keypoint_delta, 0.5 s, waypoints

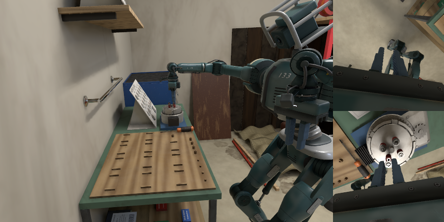R 31 362 1377, 1 100 0, 16 0 99, 16. L 329 269 519, 1 100 0, -45 1 90, 21. Base. Camera 536, -1 30 95, 100 5 0

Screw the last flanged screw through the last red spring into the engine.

R500511500501501506499501494 L499500500 B500500500
